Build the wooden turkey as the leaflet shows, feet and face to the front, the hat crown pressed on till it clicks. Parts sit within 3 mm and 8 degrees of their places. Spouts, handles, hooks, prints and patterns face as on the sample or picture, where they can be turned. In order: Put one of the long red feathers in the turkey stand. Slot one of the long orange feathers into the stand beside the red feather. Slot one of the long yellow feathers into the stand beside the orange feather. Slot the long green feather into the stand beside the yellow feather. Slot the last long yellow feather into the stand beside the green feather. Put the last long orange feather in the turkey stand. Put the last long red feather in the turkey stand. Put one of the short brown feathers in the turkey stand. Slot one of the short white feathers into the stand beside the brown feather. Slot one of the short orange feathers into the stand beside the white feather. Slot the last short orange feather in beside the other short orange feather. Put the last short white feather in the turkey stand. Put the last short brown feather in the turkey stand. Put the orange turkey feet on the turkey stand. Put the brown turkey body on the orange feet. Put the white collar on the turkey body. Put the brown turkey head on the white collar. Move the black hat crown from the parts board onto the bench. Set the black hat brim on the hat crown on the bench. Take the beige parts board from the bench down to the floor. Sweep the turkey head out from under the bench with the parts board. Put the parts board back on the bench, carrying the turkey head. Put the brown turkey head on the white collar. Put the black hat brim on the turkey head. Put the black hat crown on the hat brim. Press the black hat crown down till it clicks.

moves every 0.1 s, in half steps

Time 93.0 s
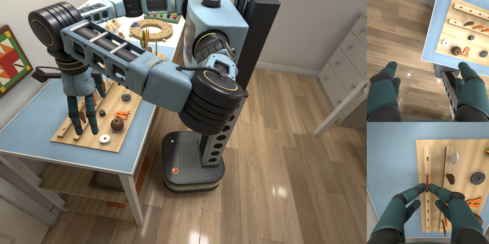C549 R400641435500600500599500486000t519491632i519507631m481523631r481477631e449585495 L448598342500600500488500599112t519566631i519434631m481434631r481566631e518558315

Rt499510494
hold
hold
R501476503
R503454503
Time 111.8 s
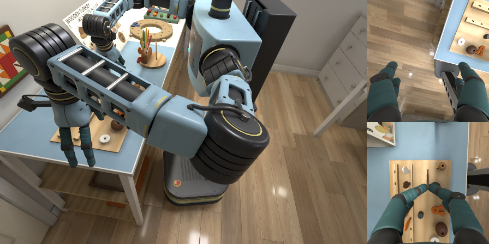C549 R438629434502595532599502488000t519493631i519508631m481538631r481462631e455571491 L453598320500600500488500599112t519566631i519434631m481434631r481566631e523558293

R584540629541500491500e520448545
R579540631541502491500e520458541
R567538635540502493500e519474538
R554538638540502493500e519488547
R534538640537500494500e519504547
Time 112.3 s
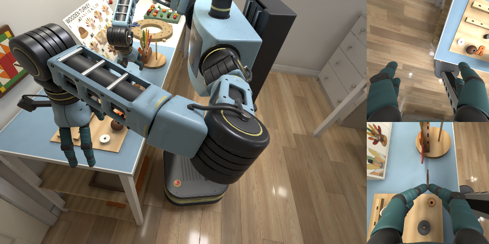C549 R452637460506583556599501488000t519493631i519508631m481538631r481462631e459563500 L453598320500600500488500599112t519566631i519434631m481434631r481566631e523558293

R518540636533500494500e520512550
R510540619524500495500
R509542597
R509540576e522526546
R508536558e520526541
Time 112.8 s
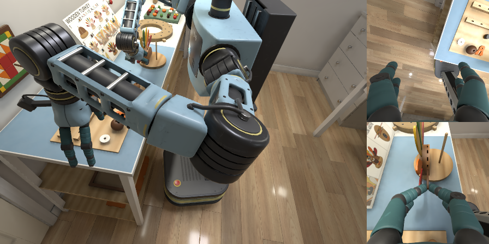C549 R454644480508574567599500487000t519493631i519508631m481538631r481462631e463565510 L453598320500600500488500599112t519566631i519434631m481434631r481566631e523558293

R508524538
R504514521
hold
hold
hold
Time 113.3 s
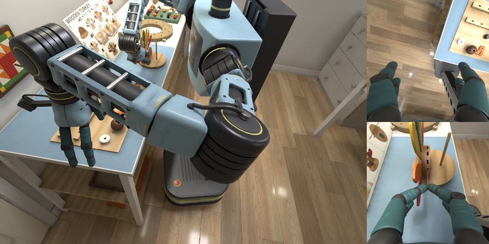C549 R455648486508573568599500488000t519493631i519508631m481538631r481462631e465568513 L453598320500600500488500599112t519566631i519434631m481434631r481566631e523557293

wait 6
R502500501
R501502503
R502504505
R502506510
R503508512
R503508514
R503508514
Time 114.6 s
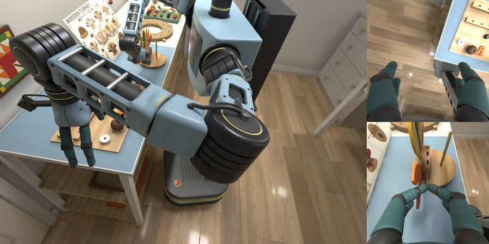C549 R455649488509573568599500488000t519493631i519508631m481538631r481462631e466568514 L453598320500600500488500599112t519566631i519434631m481434631r481566631e523557293

R503508512
R503508512
R503508512
R503508514
R503508514
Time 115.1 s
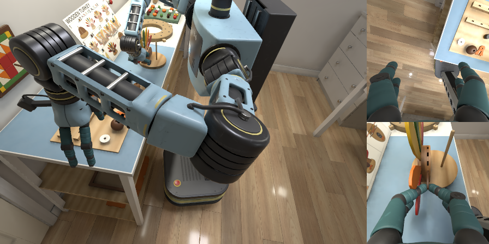C549 R455651490509573568599500488000t519493631i519508631m481538631r481462631e467569516 L453598320500600500488500599112t519566631i519434631m481434631r481566631e523557293

R503506512
hold
R503502503
hold
hold
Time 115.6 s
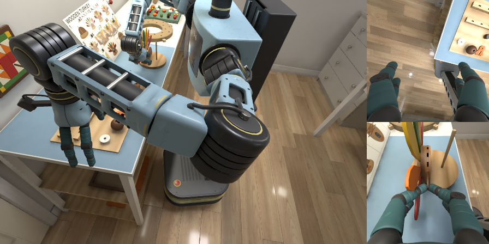C549 R456652492509573568599500488000t519493631i519508631m481538631r481462631e467570517 L453598320500600500488500599112t519566631i519434631m481434631r481566631e523557293

hold
R503502503501498503500
R502502505
hold
hold
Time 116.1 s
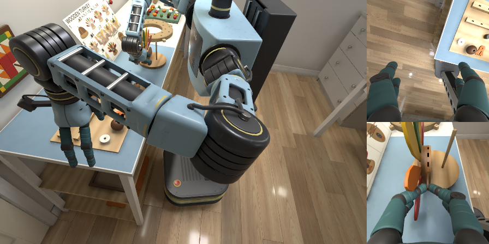C549 R456652492507573568599501488000t519493631i519508631m481538631r481462631e467570517 L453598320500600500488500599112t519566631i519434631m481434631r481566631e523557293

hold
hold
Rt500495501i500508499
Rt500492502
Rt500490502i500507499
R504500502t500497501i500510500
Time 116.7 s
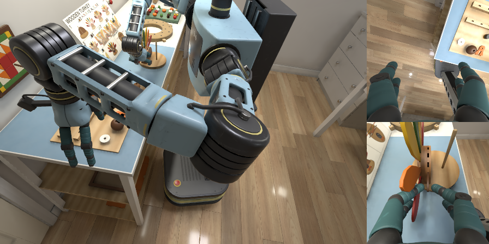C549 R456652492507573568599501488014t519485632i519515630m481538631r481462631e468570517 L453598321500600500488500599112t519566631i519434631m481434631r481566631e523557293

Rt500503499i500512501
Rt500509498i500513501
hold
Rt500502499
Rt500499500
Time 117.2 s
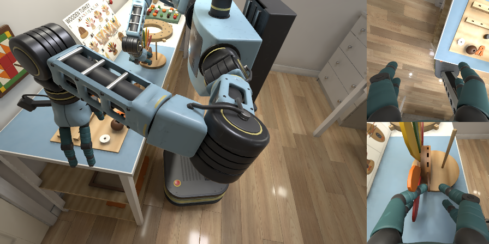C549 R456652492507573568599501488020t519492631i519528631m481538631r481462631e468570517 L452598320500600500488500599112t519566631i519434631m481434631r481566631e523557293

Rt500496501
Rt500498501
hold
Rt500501500
hold
R501498498
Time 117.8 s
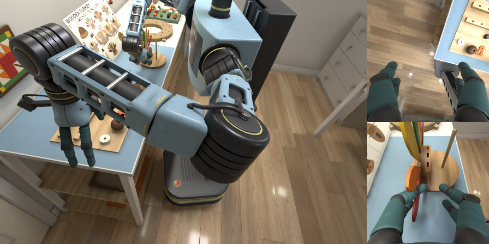C549 R456652492507573568599501488023t519490631i519529631m481538631r481462631e468570517 L453598320500600500488500599112t519566631i519434631m481434631r481566631e523557293

R498488484
R496476468
R495464450
R492456438
R484450430494500500500
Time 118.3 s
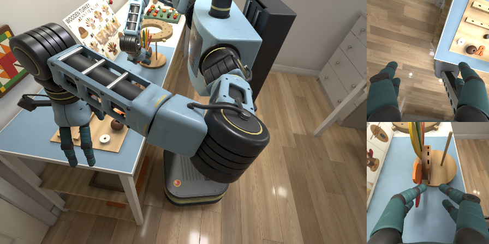C549 R455647486507573568599501489022t519490631i519529631m481538631r481462631e465568513 L453598320500600500488500599112t519566631i519434631m481434631r481566631e523557293

R472448423487500501500
R455448416475500502500
R439450409465500505500
R427458402456500505500
R422470397452500506500e489488474
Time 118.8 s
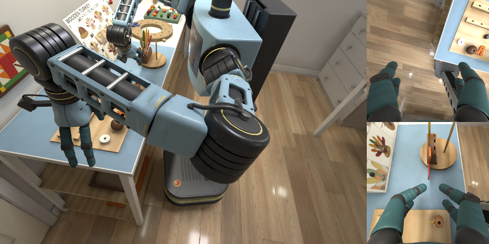C549 R446638469506583555599501488022t519490631i519529631m481538631r481462631e462564507 L453598320500600500488500599112t519566631i519434631m481434631r481566631e523557293

R422486393450500505500
R420498392449502507500
R420508390449502507500
R420512390449500507500
R423514389449500507500
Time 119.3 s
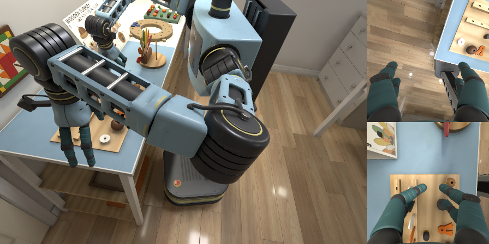C549 R430637446504596526599500487022t519490631i519529631m481538631r481462631e459566500 L453598320500600500488500599112t519566631i519434631m481434631r481566631e523557293

R426514388449500509500
R427510391450502509500
R431510397453502508500
R443512415460500507500
R458518435469500506500
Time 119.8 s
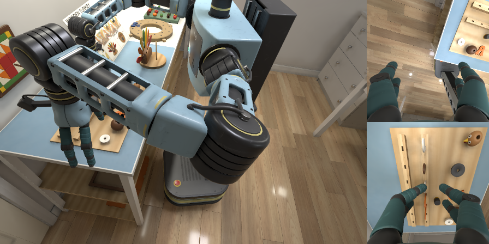C549 R416640425500600495599499487022t519490631i519529631m481538631r481462631e455572492 L453598320500600500488500599112t519566631i519434631m481434631r481566631e523557293

R475514461479500504500
hold
R495504496
hold
R499500502499500502500
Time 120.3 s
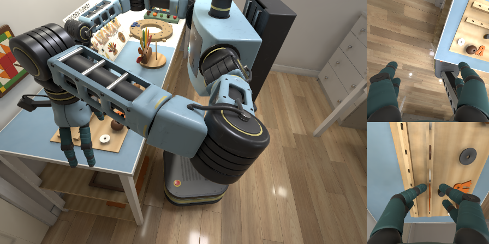C549 R413642419499599486599499487022t519490631i519529631m481538631r481462631e455575490 L453598320500600500488500599112t519566631i519434631m481434631r481566631e523557293

R501500503
R501502503
R501520503
R503538503499502502500
R510544502
R517538501
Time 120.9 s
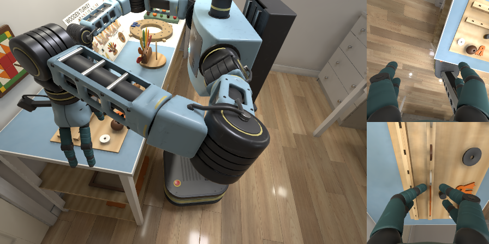C549 R413646419498599486599500486022t519490631i519529631m481538631r481462631e455577490 L453598320500600500488500599112t519566631i519434631m481434631r481566631e523557293

R517524501
hold
hold
hold
hold
Rt500503499i500492501
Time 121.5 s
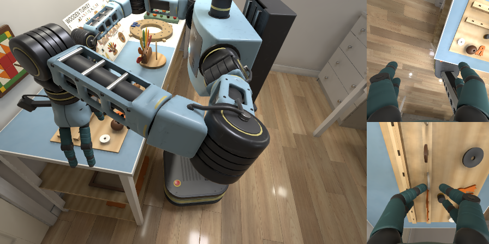C549 R415649419498599486599500486022t519490631i519529631m481538631r481462631e455578491 L453598320500600500488500599112t519566631i519434631m481434631r481566631e523557293

Ri500492502
Ri500491501
Ri500489500
Ri500488499
Ri500488498
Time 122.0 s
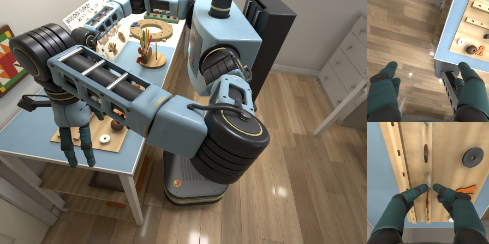C549 R415649419498599486599500486008t519493630i519517632m481538631r481462631e455578491 L453598320500600500488500599112t519566631i519434631m481434631r481566631e523557293

Ri500491498
Ri500493499
Ri500490498
Rt500502499i500488496
Rt500504499i500487495
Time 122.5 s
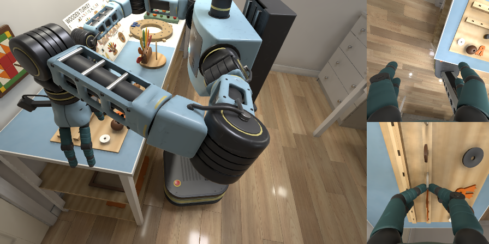C549 R415649419498599486599500486000t519491631i519507631m481538631r481462631e455578491 L453598320500600500488500599112t519566631i519434631m481434631r481566631e523557293

Rt500506498i500487493
Rt500509497
Rt500511496i500490494
R502496501
R502480501
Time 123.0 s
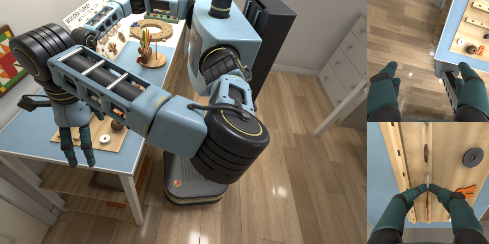C549 R415649419498599486599500486000t519493631i519508631m481538631r481462631e455578491 L453598320500600500488500599112t519566631i519434631m481434631r481566631e523557293

R504460502
R511444509504500500500
R525436517507500499500e506460516
R551434533512500498500
R576432547517500496500
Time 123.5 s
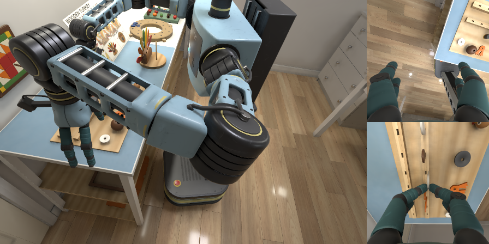C549 R417640421498599489599501486000t519493631i519509631m481538631r481462631e456572493 L453598320500600500488500599112t519566631i519434631m481434631r481566631e523558293

R595434562523500497500
R605436570526500496500
R608444578528500495500
R607452586528498495500
R600464597529498493500
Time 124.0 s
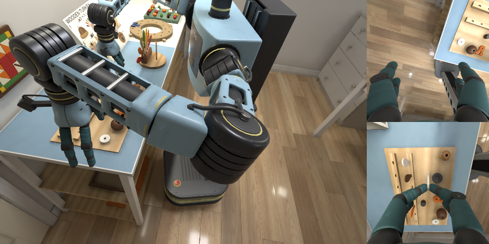C549 R434629433499600503599501486000t519493631i519509631m481538631r481462631e461563504 L453598320500600500488500599112t519566631i519434631m481434631r481566631e523558293

R593474609529500493500
R583490618529500493500e544488564
R571500625528500495500
R559508632530500495500
R549508636530500495500
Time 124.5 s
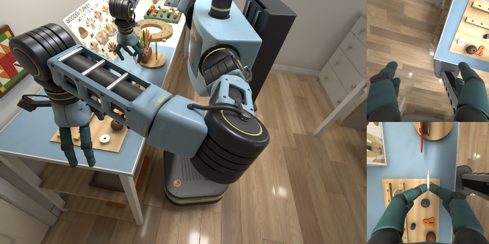C549 R452625457502597523599501487000t519493631i519509631m481538631r481462631e470562518 L453598320500600500488500599112t519566631i519434631m481434631r481566631e523558293

R532502640529500493500
R519500640528500495500
R508508636526500496500
R502522623521500496500
R502538598
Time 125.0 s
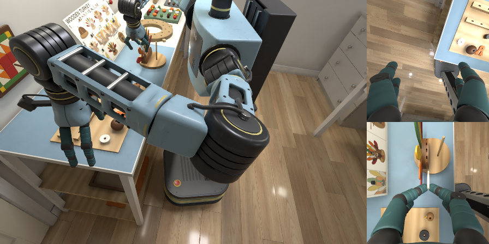C549 R455627483504592538599501487000t519493631i519509631m481538631r481462631e484567532 L453598321500600500488500599112t519566631i519434631m481434631r481566631e523558293

R504548573510500498500
R506552552
R506548537
R505534524
hold
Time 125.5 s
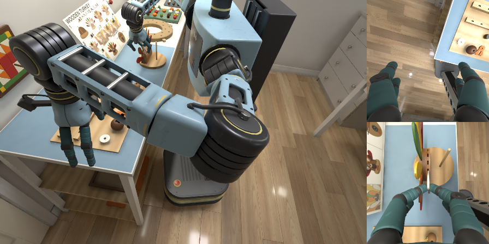C549 R456636494506591542599500487000t519493631i519509631m481538631r481462631e491573536 L453598321500600500488500599112t519566631i519434631m481434631r481566631e523558293

hold
hold
hold
R502500501
R503502503499500502500
R503506508500498504500
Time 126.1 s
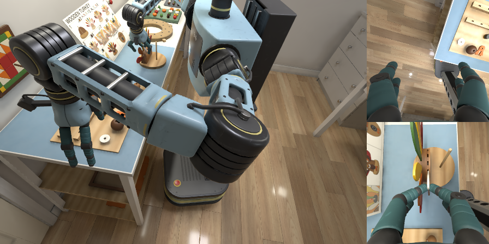C549 R456637495505590542599500487000t519493631i519509631m481538631r481462631e491573537 L452598321500600500488500599112t519566631i519434631m481434631r481566631e523558293

R503510508
R502512510
R503512508
R502512510
R503512508
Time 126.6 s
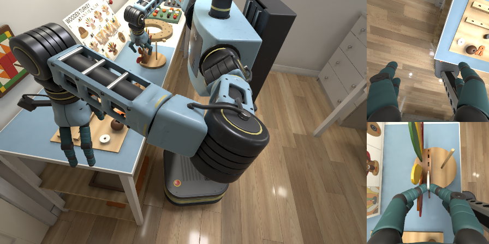C549 R456639497503590543599502488000t519493631i519509631m481538631r481462631e493574538 L453598321500600500488500599112t519566631i519434631m481434631r481566631e523558293

R505512509
R503512508
R502512510
R502512510
R503512508
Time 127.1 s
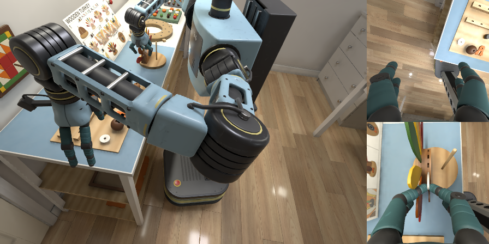C549 R456642499504590543599502488000t519493631i519509631m481538631r481462631e495575538 L453598321500600500488500599112t519566631i519434631m481434631r481566631e523558293

R504508506
hold
hold
hold
Rt500496500i500509500
